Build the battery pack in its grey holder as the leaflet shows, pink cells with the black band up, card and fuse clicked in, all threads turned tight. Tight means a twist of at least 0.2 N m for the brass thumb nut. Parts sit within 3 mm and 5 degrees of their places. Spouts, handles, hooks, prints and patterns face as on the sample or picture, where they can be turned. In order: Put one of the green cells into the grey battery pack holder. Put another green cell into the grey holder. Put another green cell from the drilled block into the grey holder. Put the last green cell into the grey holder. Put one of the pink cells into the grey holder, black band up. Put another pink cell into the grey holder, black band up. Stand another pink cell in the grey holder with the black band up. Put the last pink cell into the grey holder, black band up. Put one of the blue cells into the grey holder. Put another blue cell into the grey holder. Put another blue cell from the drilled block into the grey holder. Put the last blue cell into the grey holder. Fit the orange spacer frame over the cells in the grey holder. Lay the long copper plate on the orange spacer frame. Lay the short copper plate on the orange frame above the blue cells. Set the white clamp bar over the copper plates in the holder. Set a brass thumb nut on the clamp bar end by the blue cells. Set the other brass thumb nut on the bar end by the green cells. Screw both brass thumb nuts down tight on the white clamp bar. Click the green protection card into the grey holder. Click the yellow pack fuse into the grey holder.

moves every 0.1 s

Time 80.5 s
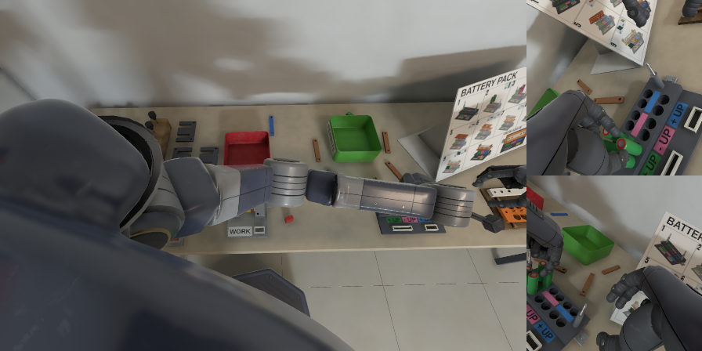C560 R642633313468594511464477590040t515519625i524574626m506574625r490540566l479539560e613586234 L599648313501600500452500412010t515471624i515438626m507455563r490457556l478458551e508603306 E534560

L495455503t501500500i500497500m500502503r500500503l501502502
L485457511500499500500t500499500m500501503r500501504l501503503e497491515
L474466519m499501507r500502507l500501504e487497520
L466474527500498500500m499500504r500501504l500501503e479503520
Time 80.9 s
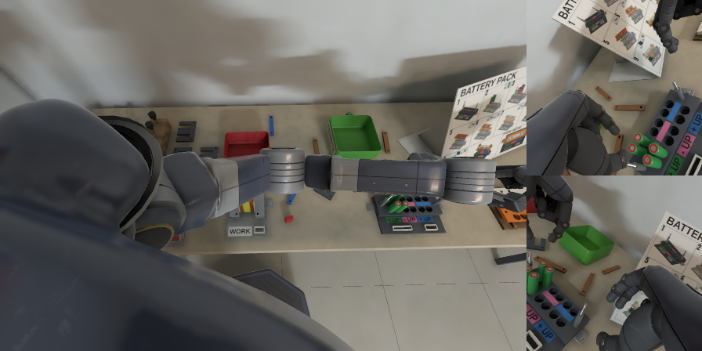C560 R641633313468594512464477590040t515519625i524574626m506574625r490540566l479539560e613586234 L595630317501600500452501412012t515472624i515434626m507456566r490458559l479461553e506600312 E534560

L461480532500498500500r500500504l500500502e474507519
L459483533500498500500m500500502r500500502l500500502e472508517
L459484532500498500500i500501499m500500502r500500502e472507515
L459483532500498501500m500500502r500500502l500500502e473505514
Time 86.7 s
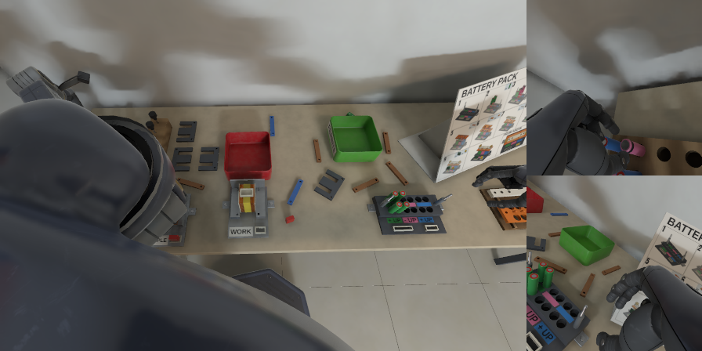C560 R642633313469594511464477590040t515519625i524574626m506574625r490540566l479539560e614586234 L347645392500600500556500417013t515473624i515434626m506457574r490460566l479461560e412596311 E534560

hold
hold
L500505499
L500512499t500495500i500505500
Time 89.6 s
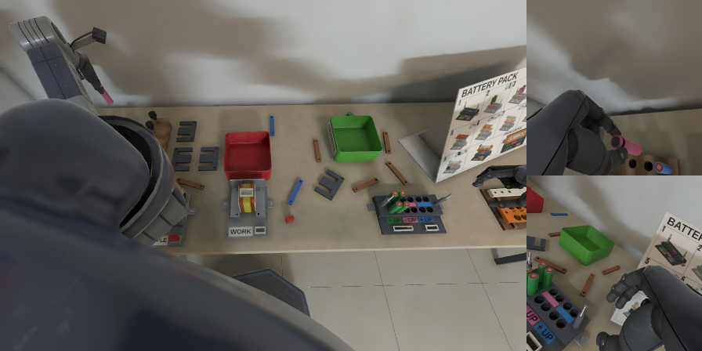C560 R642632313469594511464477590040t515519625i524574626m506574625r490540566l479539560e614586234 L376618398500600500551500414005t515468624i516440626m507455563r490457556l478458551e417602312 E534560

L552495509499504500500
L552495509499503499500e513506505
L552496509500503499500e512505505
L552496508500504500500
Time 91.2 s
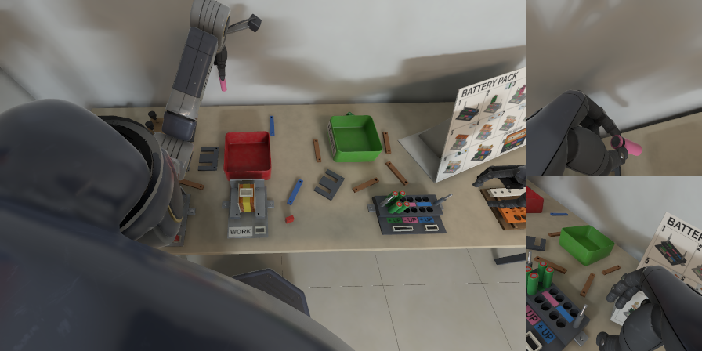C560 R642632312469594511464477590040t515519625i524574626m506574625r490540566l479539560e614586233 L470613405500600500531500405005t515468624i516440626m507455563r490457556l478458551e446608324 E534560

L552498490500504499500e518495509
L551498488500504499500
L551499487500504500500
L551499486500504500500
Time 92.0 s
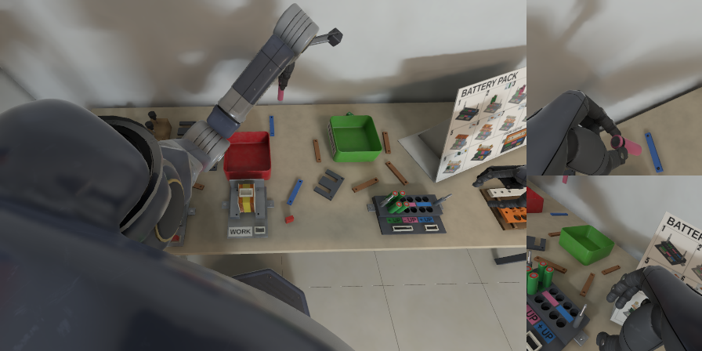C560 R642633312468594511464477590040t515519625i524574626m506574625r490540566l479539560e614586233 L515613393500600500519500402005t515468624i516440626m507455563r490457556l478458551e465604330 E534560

L547500478500505499500e526494502
L546501476500504500500e527494500
L546502475500504500500e528493499
L545502473500504500500e528493498
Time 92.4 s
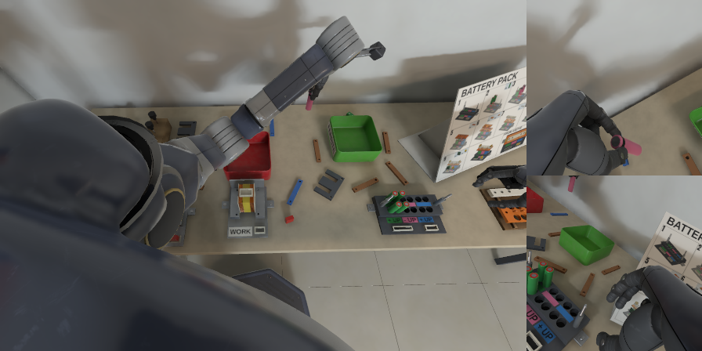C560 R642633312468594511464477590040t515519625i524574626m506574625r490540566l479539560e614586233 L536614383500600500512500401005t515468624i516440626m507455563r490457556l478458551e477602329 E534560

L544502472500504499500
L543501471500504499500
L542502469500504500500
L542503468500505500500
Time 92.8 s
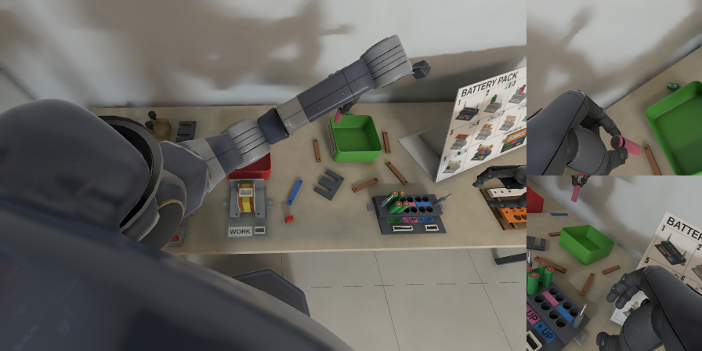C560 R642632312468594511464477590040t515519625i524574626m506574625r490540566l479539560e613586233 L554615371500600500507500400005t515468624i516440626m507455563r490457556l478458551e489599327 E534560

L541503467500505499500
L539503466500504499500e528489490
L538503465500504500500
L538503465500504500500
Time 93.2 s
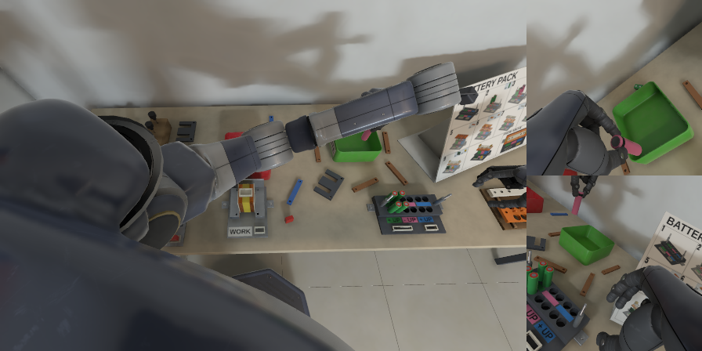C560 R642633312468594511464477590040t515519625i524574626m506574625r490540566l479539560e613586233 L574617355500600500500500400005t515468624i516440626m507455563r490457556l478458551e501595322 E534560

L537503463500504499500
L536503462500504499500
L535504462500504499500
L535504463500504499500
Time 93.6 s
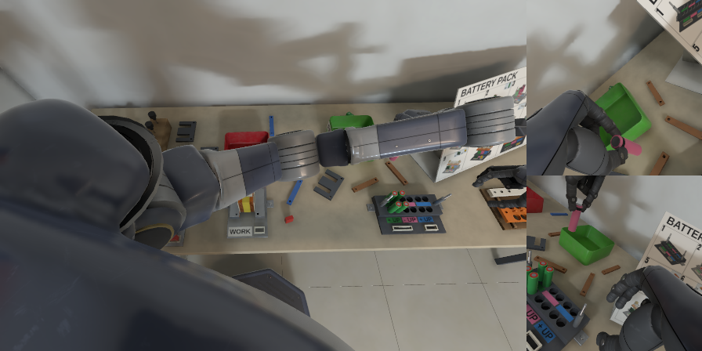C560 R642633313468594511464477590040t515519625i524574626m506574625r490540566l479539560e613587233 L591619338500600500494500400005t515468624i516440626m507455563r490457556l478458551e514591312 E534560

L534506463500504500500
L531512465500504500500
L523524473
L513535482500501499500
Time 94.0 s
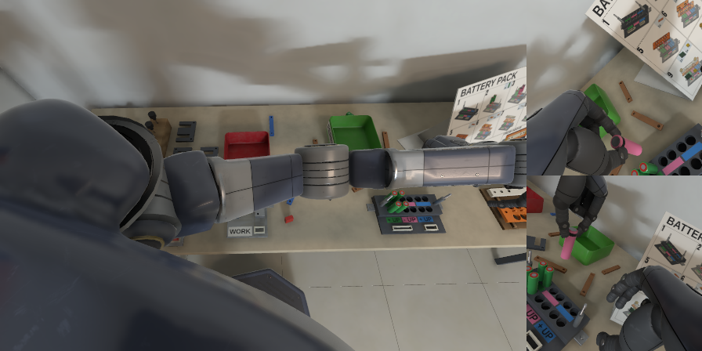C560 R641633313468594511464477590040t515519625i524574626m506574625r490540566l479539560e613587234 L604623325500600500489500401005t515468624i516440626m507455563r490457556l478458551e523585301 E534560

L504542491
L498543497
L496533500
L497521499
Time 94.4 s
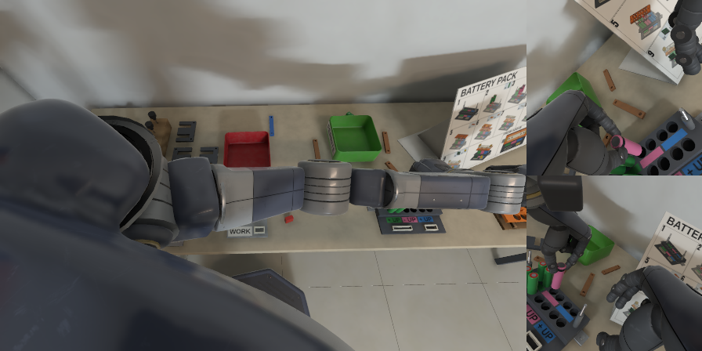C560 R641633313468594511464477590040t515519625i524574626m506574625r490540566l479539560e613587234 L606642321500600500488500401005t515468624i516440626m507455563r490457556l478458551e523589296 E534560

L498509499
hold
hold
hold
hold
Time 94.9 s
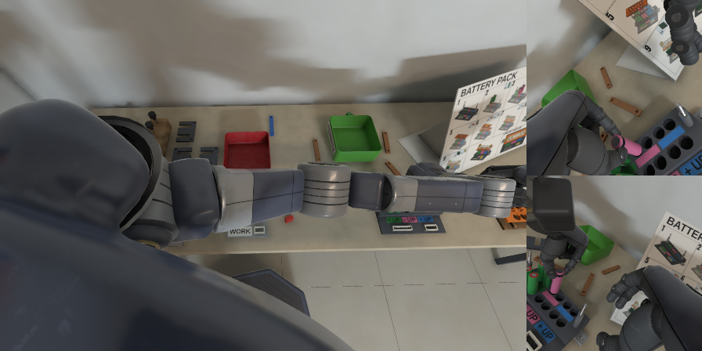C560 R641633313468594511464477590040t515519625i524574626m506574625r490540566l479539560e613587234 L606646321500600500488500401005t515468624i516440626m507455563r490457556l478458551e523590295 E534560

hold
L497499500
L496499500
hold
L497498500
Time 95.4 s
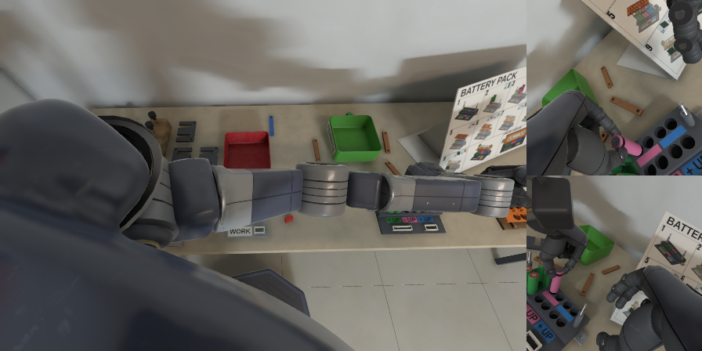C560 R641633313468594511464477590040t515519625i524574626m506574625r490540566l479539560e613587234 L606646322500600500488500401005t515468624i516440626m507455563r490457556l478458551e523591296 E534560

hold
hold
L498500499
L498501499
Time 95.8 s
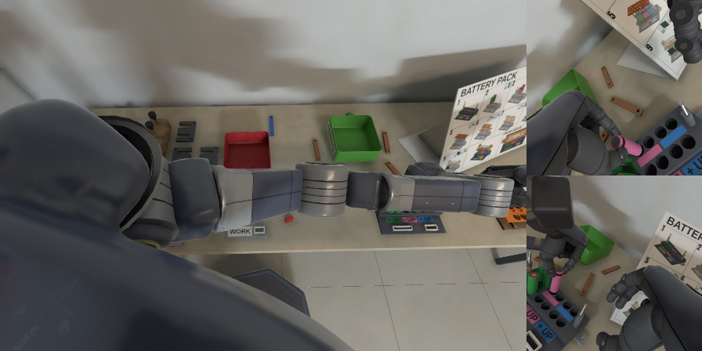C560 R641633313468594511464477590040t515519625i524574626m506574625r490540566l479539560e613587234 L606646322500600500488500401005t515468624i516440626m507455563r490457556l478458551e523591296 E534560

L498503499
L498504499
L498504500
L498504500
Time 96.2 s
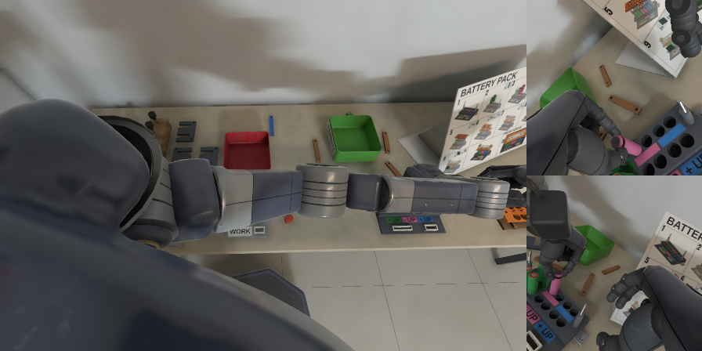C560 R641633313468594511464477590040t515519625i524574626m506574625r490540566l479539560e613587234 L606648322500600500488500401005t515468624i516440626m507455563r490457556l478458551e523591295 E534560

L498504500
L498504500
L498504500
L497504499
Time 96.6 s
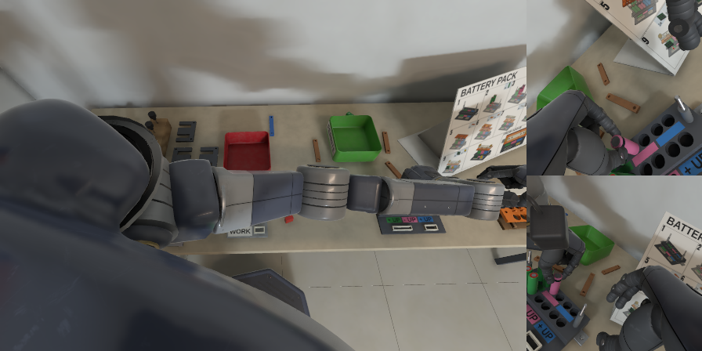C560 R641633313468594511464477590040t515519625i524574626m506574625r490540566l479539560e613587234 L606650322500600500488500401005t515468624i516440626m507455563r490457556l478458551e523591294 E534560

L498503499
Lt503485495
hold
hold
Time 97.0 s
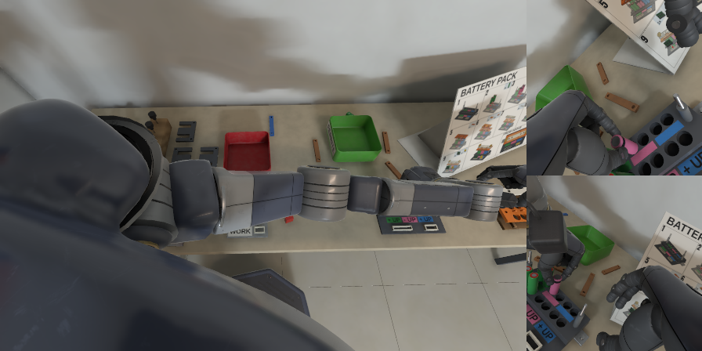C560 R642633313468594512464477590040t515519625i524574626m506574625r490540566l479539560e613586234 L606651321500600500488500401005t515468624i516440626m507455563r490457556l478458551e523591294 E534560

hold
Lt502486496i502514495
Lt501493498i501507498
Lt500501500i500499500
L498499500t500502500i500498500
L498497500t500503500i500497500
L497488500t500503500i499497500
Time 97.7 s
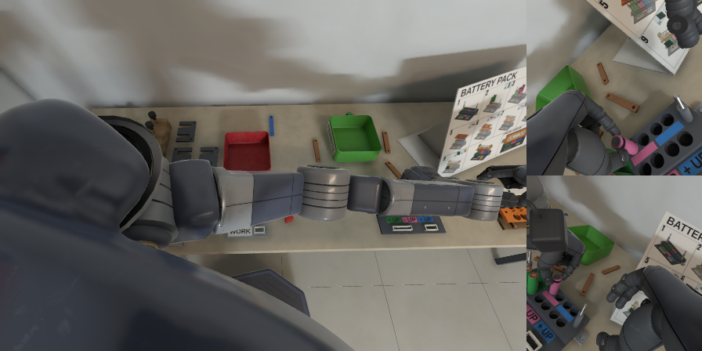C560 R642633313468594511464477590040t515519625i524574626m506574625r490540566l479539560e613586234 L606650321500600500488500401009t515471624i516438626m507455563r490457556l478458551e523591294 E534560

L497477500t500503500i499497500e499496510
L497464501t500501500i499497500m500501503r500501502l500501501
L495455503m500501507r500502506l500502505
L486459511501499500500m500500505r500501505l500501504
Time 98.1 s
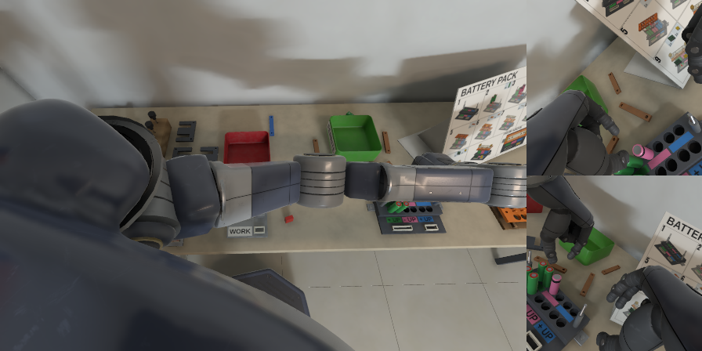C560 R641632313468594511464477590040t515519625i524574626m506574625r490540566l479539560e613586234 L604634323501600501488501401012t515472624i515434626m507457567r490459559l478460553e522589299 E534560

L477468520501498500500i500500499m500500503r500501503l501502504
L468477528500497500500m500500502r500502503l501501504
L463484534499497500500r500502504l501501504
L461487536500497500500m500500502
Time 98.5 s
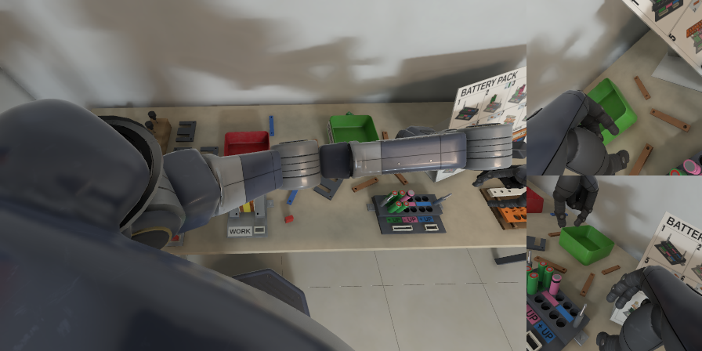C560 R641632313468594511464477590040t515519625i524574626m506574625r490540566l479539560e613586233 L591625336501600501493501400012t515472624i515434625m507457570r490461564l479461558e513594310 E534560

L461487535500496500500m499500502
L462486535500496500500m499500502r500499501l500500501e476504522
L462486535500496501500m500500502r500499501
L461487535500496501500m500500502
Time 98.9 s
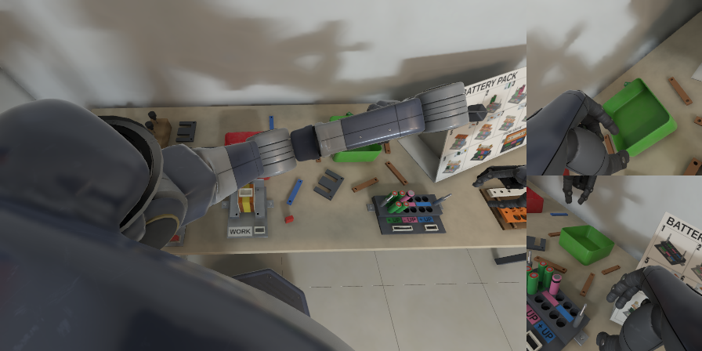C560 R642633313468594512464477590040t515519625i524574626m506574625r490540566l479539560e613586233 L574619352500600501499501400012t515472624i515434625m506457572r490460565l479461559e502597319 E534560

L460488534500496500500m500500502
L459488534500496500500m500500502
L458488533500497500500
L458488531500497500500e475501514
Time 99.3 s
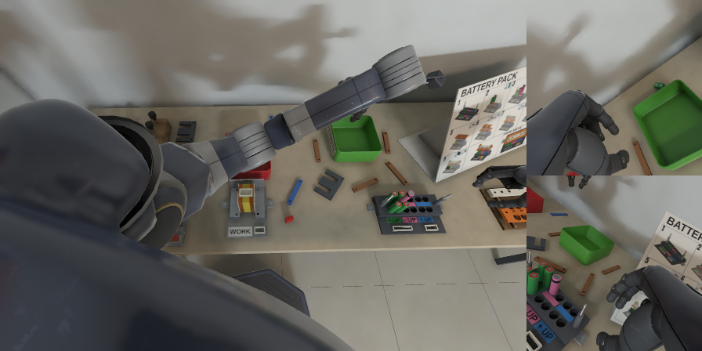C560 R642633312468594511464477590040t515519625i524574626m506574625r490540566l479539560e613586233 L557614367501600500504500400012t515472624i515434625m506457574r490460566l479461560e491600325 E534560

L457489530500496500500e475500513
L456490530500496501500e475501510
L455491528500496501500e475501508
L454491527500496500500
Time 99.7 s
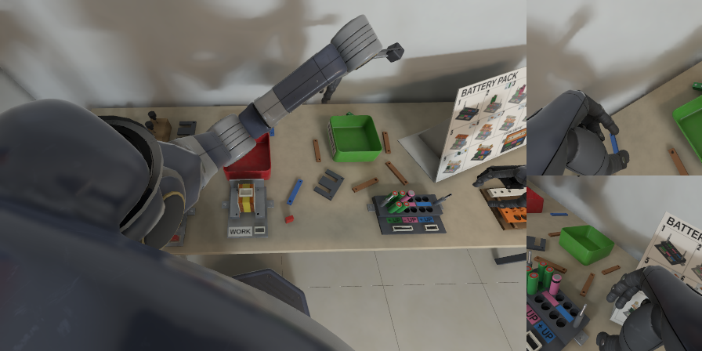C560 R642632312468594511464477590040t515519625i524574626m506574625r490540566l479539560e613586233 L538610380500600500510500400012t515472624i515434625m507457574r490460566l479461560e479601330 E534560

L453492525501496500500
L452493524501496500500
L451493523500496500500
L450494520500496500500
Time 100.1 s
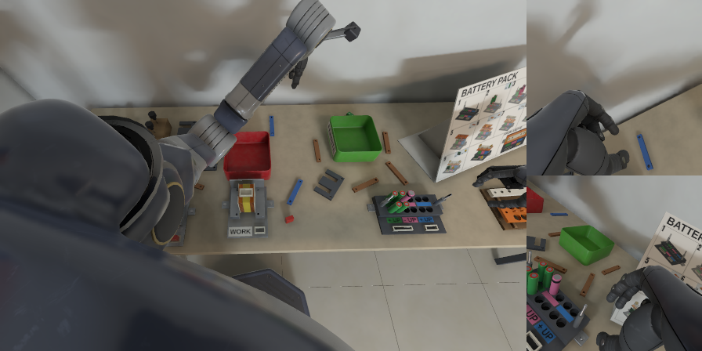C560 R642632312468594511464477590040t515519625i524574626m506574625r490540566l479539560e614586233 L517607391500600501516501401012t515472624i515434625m507457574r490460566l479461560e468602331 E534560

L450496519500496500500e474501501
L450497517500496500500e474500500
L449497516500496501500t500501500i500499500e476501498
L448498514500496500500e477502497
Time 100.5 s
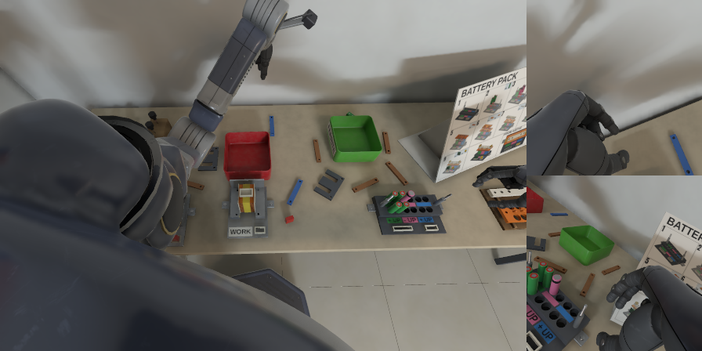C560 R642633312468594511464477590040t515519625i524574626m506574625r490540566l479539560e614586233 L498606398500600501521501402012t515472624i515434625m507457574r490460566l479461560e457603330 E534560

L448498512500496500500
L447499510500496500500
L447501508500496500500
L447502506500496500500
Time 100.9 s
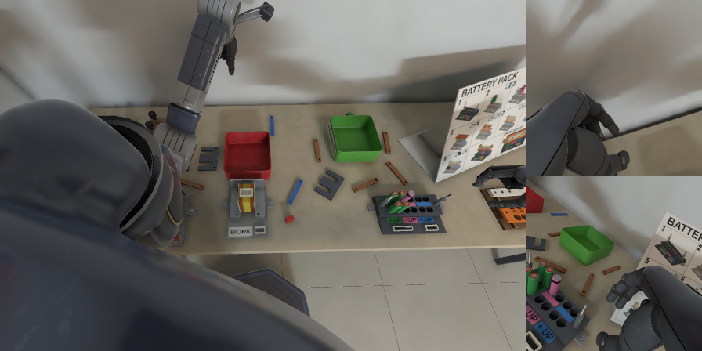C560 R642632312468594511464477590040t515519625i524574626m506574625r490540566l479539560e614586233 L472606403501600500528500404013t515473624i515433625m506457574r490460566l479461560e447605328 E534560

L447502504501496501500
L447503502501496501500e479502490
L447504501500496500500
L446505499500496500500
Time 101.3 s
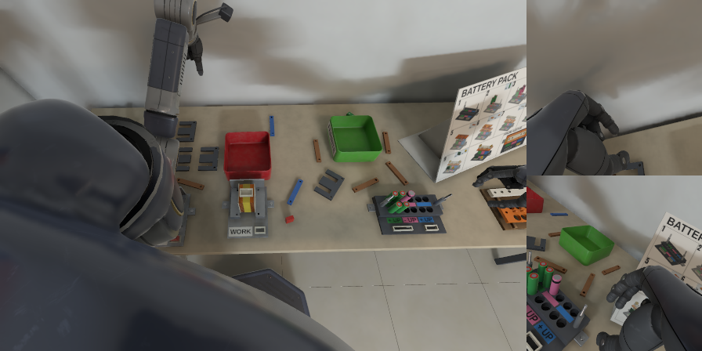C560 R642632312468594511464477590040t515519625i524574626m506574625r490540566l479539560e614586233 L448607405500600501533500406013t515473624i515433625m506457574r490460566l479461560e438606323 E534560

L446506498500496500500
L447507496500496500500
L448507494500496500500
L448507492500496500500
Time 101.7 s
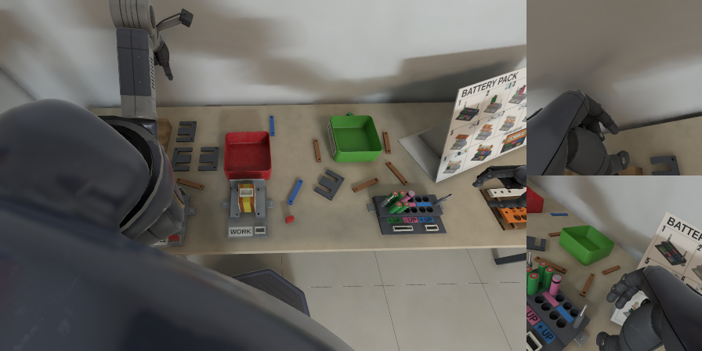C560 R642632313468594511464477590040t515519625i524574626m506574625r490540566l479539560e614586233 L425611403501600500539500408013t515473624i515433625m506457574r490460566l479461560e432607318 E534560

L448508491500497501500e484500488
L448509490500497501500e484500487
L449509489500497500500
L450510488500496500500
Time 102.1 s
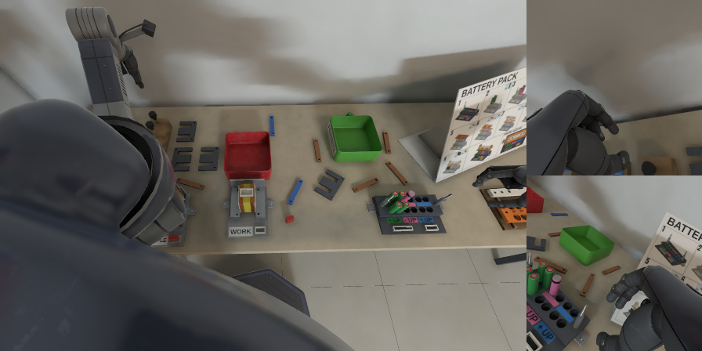C560 R642632313469594511464477590040t515519625i524574626m506574625r490540566l479539560e614586234 L405615400500600500543500410013t515473624i515433625m506457574r490460566l479461560e425608313 E534560

L450511487501496500500
L449511486501497500500
L449510485500497501500
L450510485500497501500
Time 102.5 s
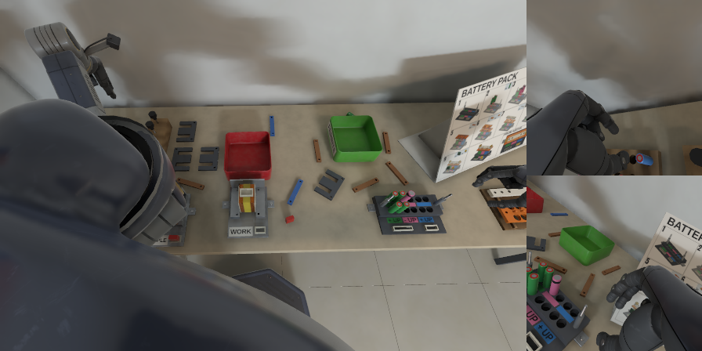C560 R642632313469594511464477590040t515519625i524574626m506574625r490540566l479539560e614586234 L383620394500600500547500412013t515473624i515433625m506457574r490460566l479461560e420607309 E534560

L450510486500497500500
L450511486500496500500
L450510486500496501500
L450511485500497501500e483485496
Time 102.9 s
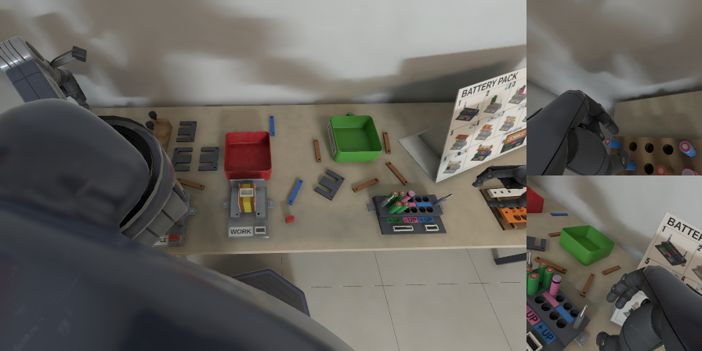C560 R642632313469594511464477590040t515519625i524574626m506574625r490540566l479539560e614586234 L360625389500600499552499414013t515473624i515433625m506457574r490460566l479461560e414602308 E534560

L451511485501497500500e482482497
L454513486501497500500e484481500
L460517489500497501500
L473526492500498501500
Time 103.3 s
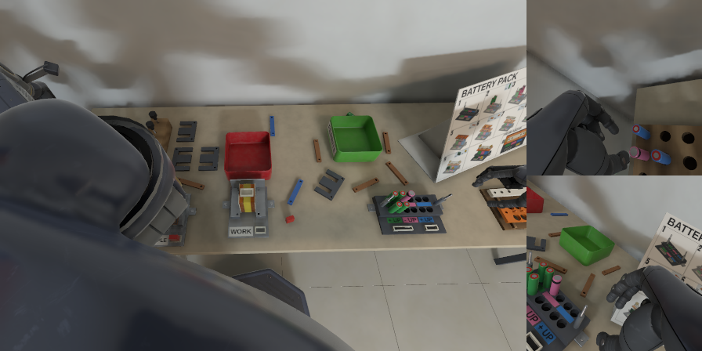C560 R642632313469594511464477590040t515519625i524574626m506574625r490540566l479539560e614586234 L339633383501600500556499417013t515473624i515433625m506457574r490460566l479461560e407593308 E534560

L487533496
L497529498
L500519499
L501509499
